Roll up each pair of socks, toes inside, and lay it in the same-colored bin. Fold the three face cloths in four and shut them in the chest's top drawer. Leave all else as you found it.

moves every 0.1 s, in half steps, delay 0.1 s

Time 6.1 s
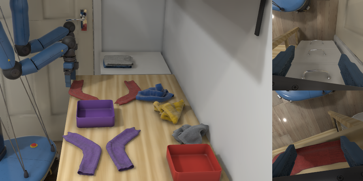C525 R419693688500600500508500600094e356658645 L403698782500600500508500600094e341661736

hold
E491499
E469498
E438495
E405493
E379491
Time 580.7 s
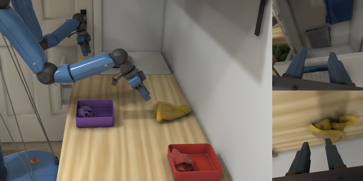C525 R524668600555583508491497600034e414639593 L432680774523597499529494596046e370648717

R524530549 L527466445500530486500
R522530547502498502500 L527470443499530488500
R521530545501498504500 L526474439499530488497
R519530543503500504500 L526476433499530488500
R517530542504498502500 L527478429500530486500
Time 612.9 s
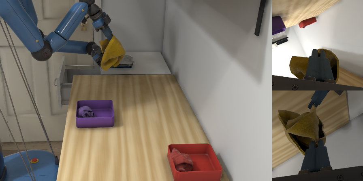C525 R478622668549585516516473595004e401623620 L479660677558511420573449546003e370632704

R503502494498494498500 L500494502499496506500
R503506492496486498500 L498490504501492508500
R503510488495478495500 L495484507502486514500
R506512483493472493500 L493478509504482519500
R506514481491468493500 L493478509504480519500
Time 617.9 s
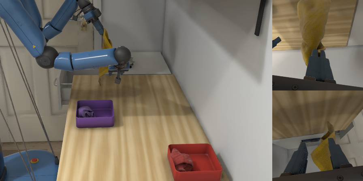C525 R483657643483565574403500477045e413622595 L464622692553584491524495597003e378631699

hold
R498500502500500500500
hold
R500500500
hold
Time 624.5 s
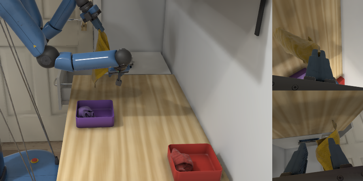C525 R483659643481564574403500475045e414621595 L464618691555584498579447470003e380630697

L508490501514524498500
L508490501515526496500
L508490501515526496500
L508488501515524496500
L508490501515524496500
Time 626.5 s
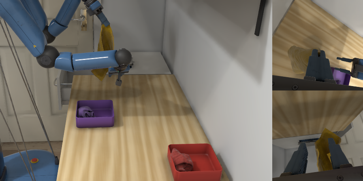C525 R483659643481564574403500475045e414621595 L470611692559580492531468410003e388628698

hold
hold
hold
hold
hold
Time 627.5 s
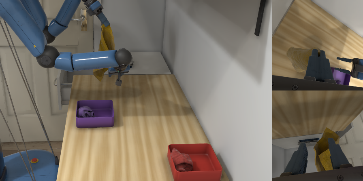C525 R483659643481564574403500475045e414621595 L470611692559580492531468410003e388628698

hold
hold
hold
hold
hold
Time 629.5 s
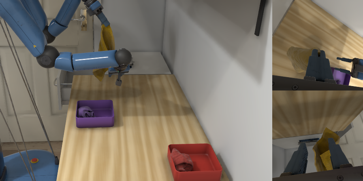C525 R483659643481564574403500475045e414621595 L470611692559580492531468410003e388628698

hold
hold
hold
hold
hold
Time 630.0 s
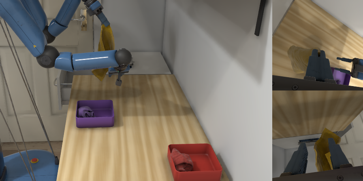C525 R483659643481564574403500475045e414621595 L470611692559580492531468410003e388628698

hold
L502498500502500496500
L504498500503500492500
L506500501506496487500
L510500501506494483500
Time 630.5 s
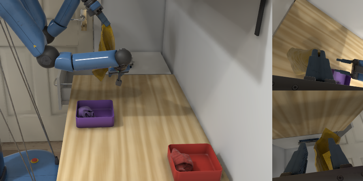C525 R483659643481564574403500475045e414621595 L472611692564577495530469410003e385629698

L510498501506494483500
L510498501506494483500
L510498501506496483500
L508498501506496483500
L510498501506494483500
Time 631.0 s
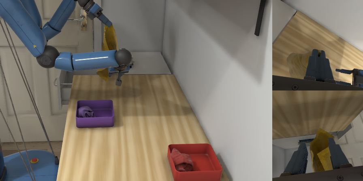C525 R483659643481564574403500475045e414621595 L474610692576565503530469410003e377631697

L510498501506494483500
L508498499506494483500
L508498501504494482500
L510498501506496483500
L510498501506494481500
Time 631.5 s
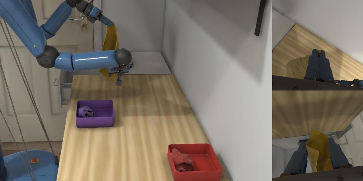C525 R483659643481564574403500475045e414621595 L477610692585552510530469410003e369633697

L508498501506494483500
L508498501506496483500
L508498501506494483500
L508496499506494483500
L506498499504496486500
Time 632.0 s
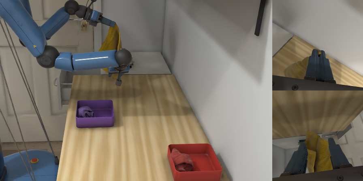C525 R483659643481564574403500475045e414621595 L479610693591538518530469410003e363633697

L504498500503498490500
hold
L500500500500500498500
hold
hold
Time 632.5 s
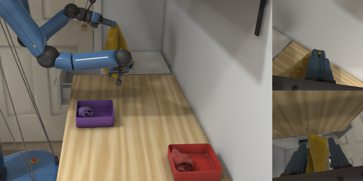C525 R483659643481564574403500475045e414621595 L480609693593532520530468410003e360634698

hold
hold
hold
hold
hold
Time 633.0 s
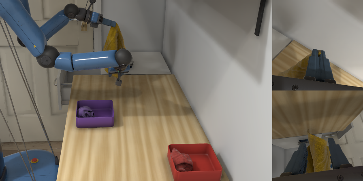C525 R483659643481564574403500475045e414621595 L480609693593532520530468410003e360634698

hold
hold
hold
hold
hold
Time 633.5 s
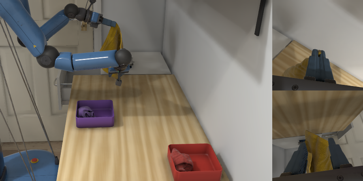C525 R483659643481564574403500475045e414621595 L480609693593532520530468410003e360634698

hold
hold
hold
hold
hold
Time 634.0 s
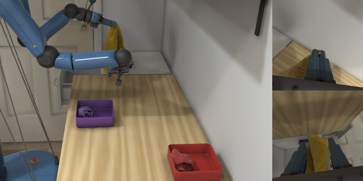C525 R483659643481564574403500475045e414621595 L480609693593532520530468410003e360634698

hold
hold
hold
hold
hold
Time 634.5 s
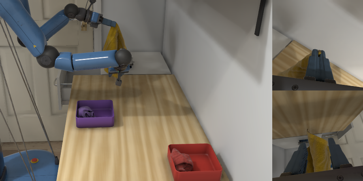C525 R483659643481564574403500475045e414621595 L480609693593532520530468410003e360634698

hold
hold
hold
hold
hold
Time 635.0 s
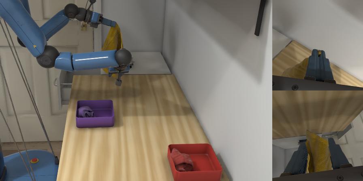C525 R483659643481564574403500475045e414621595 L480609693593532520530468410003e360634698

hold
hold
hold
hold
hold
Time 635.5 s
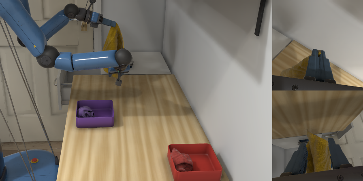C525 R483659643481564574403500475045e414621595 L480609693593532520530468410003e360634698

hold
hold
hold
hold
hold
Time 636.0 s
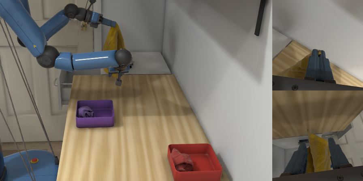C525 R483659643481564574403500475045e414621595 L480609693593532520530468410003e360634698

hold
hold
hold
hold
hold
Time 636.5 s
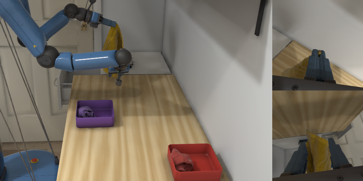C525 R483659643481564574403500475045e414621595 L480609693593532520530468410003e360634698

hold
hold
hold
hold
hold
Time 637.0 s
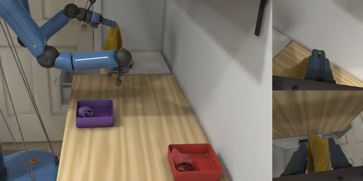C525 R483659643481564574403500475045e414621595 L480609693593532520530468410003e360634698

hold
hold
hold
hold
hold
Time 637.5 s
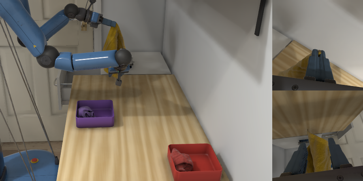C525 R483659643481564574403500475045e414621595 L480609693593532520530468410003e360634698

hold
hold
hold
hold
hold
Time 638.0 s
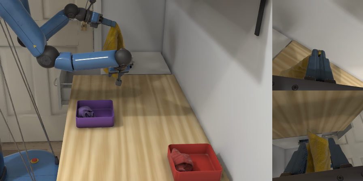C525 R483659643481564574403500475045e414621595 L480609693593532520530468410003e360634698

hold
hold
hold
hold
hold
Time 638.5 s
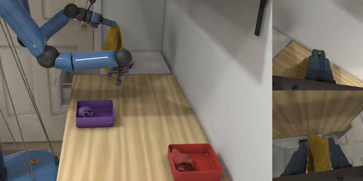C525 R483659643481564574403500475045e414621595 L480609693593532520530468410003e360634698

hold
hold
hold
hold
hold
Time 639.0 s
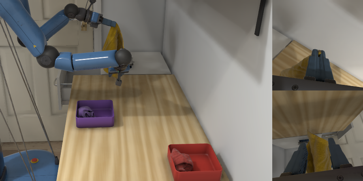C525 R483659643481564574403500475045e414621595 L480609693593532520530468410003e360634698

hold
hold
hold
hold
hold
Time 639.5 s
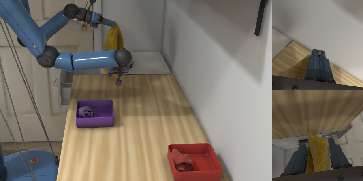C525 R483659643481564574403500475045e414621595 L480609693593532520530468410003e360634698

L500498504506500501500
L499500508510498503500
L501500512513498506500
L500500516517498506500
L498500518519496506500
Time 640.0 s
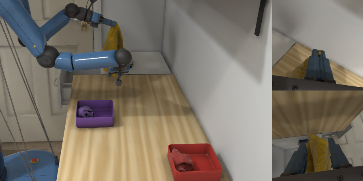C525 R483659643481564574403500475045e414621595 L480610695591533524532478408003e362634697

L498500518519496506500
L500498518519496506500
L500498518519496506500
L498500516519496506500
L498500516519496506500
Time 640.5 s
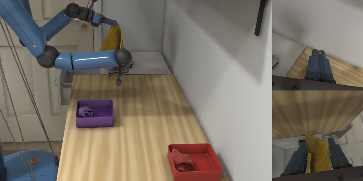C525 R483659643481564574403500475045e414621595 L480610700588533534537497407003e363633697

L498500518519498506500
L498500518521498507500
L498500518521496507500
L500498516519496506500
L500498516519496506500
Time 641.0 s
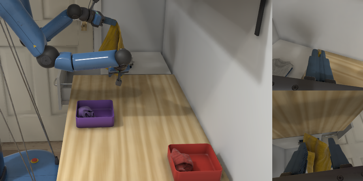C525 R483659643481564574403500475045e414621595 L480610705585531542539517409003e364633697

L498498518519496506500
L498498518519496506500
L500498516519496506500
L500498516519496506500
L498498516517498506500
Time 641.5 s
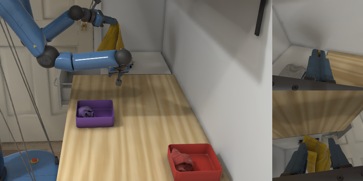C525 R483659643481564574403500475045e414621595 L480609709582528550540534415003e365633697

L498498514515498506500
L499500510512498503500
hold
hold
hold
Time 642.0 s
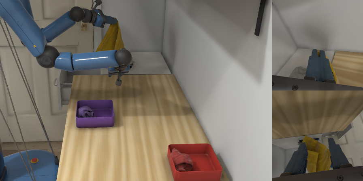C525 R483659643481564574403500475045e414621595 L480609712580526554540544419003e365633697

hold
hold
hold
hold
hold
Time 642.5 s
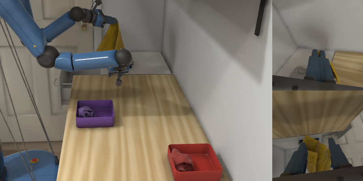C525 R483659643481564574403500475045e414621595 L480609712580526554540544419003e365633697

hold
hold
hold
hold
hold
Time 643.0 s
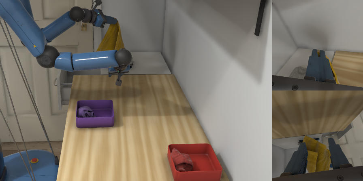C525 R483659643481564574403500475045e414621595 L480609712580526554540544419003e365633697

hold
hold
hold
hold
hold
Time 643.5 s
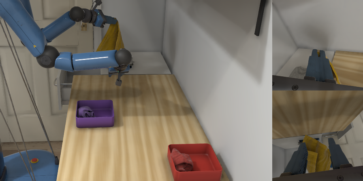C525 R483659643481564574403500475045e414621595 L480609712580526554540544419003e365633697

hold
hold
hold
hold
hold
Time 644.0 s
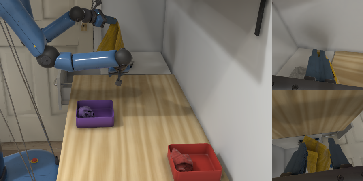C525 R483659643481564574403500475045e414621595 L480609712580526554540544419003e365633697

hold
hold
hold
hold
hold
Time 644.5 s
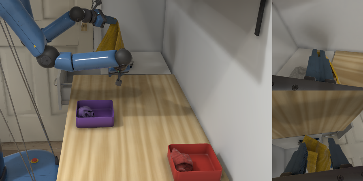C525 R483659643481564574403500475045e414621595 L480609712580526554540544419003e365633697

hold
hold
hold
hold
hold
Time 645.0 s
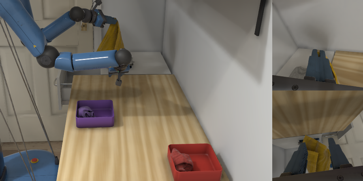C525 R483659643481564574403500475045e414621595 L480609712580526554540544419003e365633697

hold
hold
hold
hold
hold
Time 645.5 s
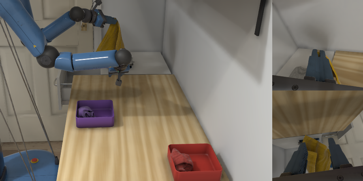C525 R483659643481564574403500475045e414621595 L480609712580526554540544419003e365633697

hold
hold
hold
hold
hold
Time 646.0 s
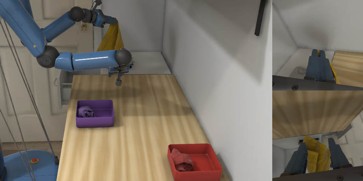C525 R483659643481564574403500475045e414621595 L480609712580526554540544419003e365633697

hold
hold
hold
hold
R487498506504506500500
R474498513506512499500
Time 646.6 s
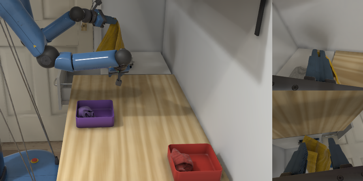C525 R483659643481564574403500475045e414621595 L480609712580526554540544419003e365633697

R461498521510518499500 L498498500502500500500
R450496530514524500500
R447496534516526500500
R449494536516526500500
R453496540516526500500
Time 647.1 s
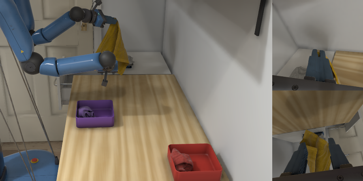C525 R472658650496556583400502494045e395630595 L480609712580526554540544420003e365633697

R454496543516524500500
R456496543516524500500
R458496545514526498500
R462494546516526498500
R464494548516526500503
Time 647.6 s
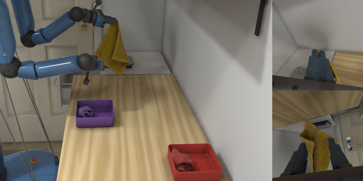C525 R459657663520543588402502521045e367634592 L480609712580526554540544420003e365633697

R466496550514526498500
R467496552511524495504
R469494557511524493500
R471494559511524493506
R473496555509522495500
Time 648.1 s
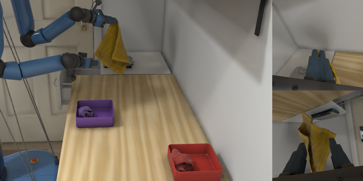C525 R449655678542531585410501544051e357633585 L480609712580526554540544420003e365633697

R477496552509520495500
R482496546509516495500
R487494537506512497500
R491496527504508499500
R491496525504508499500
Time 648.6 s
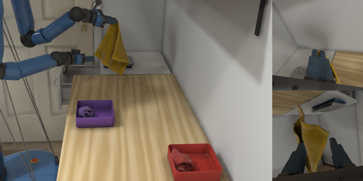C525 R444654690556523579418501558051e360633583 L480609712580526554540544420003e365633697

R491496525504508499500
R491498525502508498500
R491498527502508498503
R490496529504508497500
R493496527504510497500
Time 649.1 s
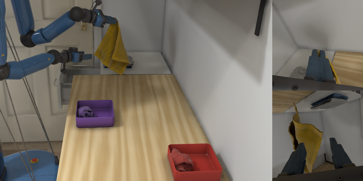C525 R442654697562520576422501563051e363633585 L480609712580526554540544420003e365633697

R494496515504506499500
hold
R500500500
hold
hold
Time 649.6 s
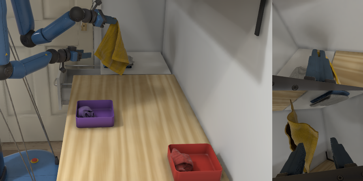C525 R441653701565517574425500566054e365634587 L480609712580526554540544420003e365633697

hold
hold
R506500499500504498500 L504500499
R512500499502506498497 L509500495
R518502500502510496500 L513498494
R524504501502512496500 L515498492
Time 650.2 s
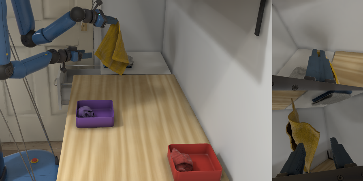C525 R443654701569515571428501570051e366634589 L481609711580526554540544420003e366633696

R526504501505514495500 L517500490
R526504499505514495500 L517500490
R524502501505514495500 L517498490
R526502501505514495497 L517500490
R526504501505514495500 L517500492
